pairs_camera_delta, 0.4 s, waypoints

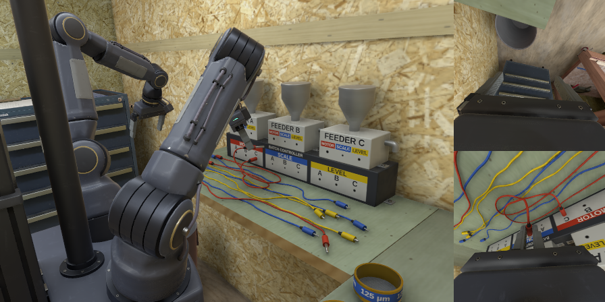R 69 -19 1019, 46 83 30, -11 -29 95, 12. L -302 -77 1231, -27 79 55, -67 26 -70, 110. Base. Camera 1180, -5 -95 -30

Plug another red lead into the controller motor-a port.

R: position x=-100 y=-14 z=+120 rotation rx=-0.9 ry=-23.9 rz=-7.4 grip=-12 | L: position x=-7 y=-5 z=+9 | base forward=+0 left=+0 turn_left=+0.0
